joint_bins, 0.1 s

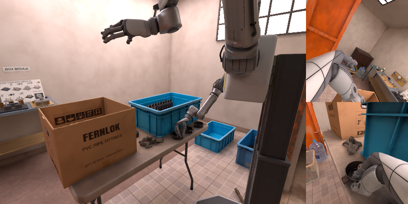R joints 21 56 -80 97 6 -3 80, 426 -173 27, -24 49 -84, 90 43 0, 3, tips 16 38 135, 26 56 136, 7 58 136, -11 43 71. L joints -3 127 28 133 -125 76 -11, 537 377 706, 92 -14 -37, -19 -98 -9, 104, tips 9 10 133, 25 -112 135, 7 -113 135, -11 -113 131. Torso joints 865. Base. Camera 60 908 612, 48 -84 -26, -87 -50 -1

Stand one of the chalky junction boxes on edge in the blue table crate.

128 128 128 128 128 128 128 0 129 135 126 127 125 126 128 127 126 128 128 128 128 128 128 128 128 128 128 255 128 128 128 128 128 128 128 128 128 128 128 128 128 128 128 128
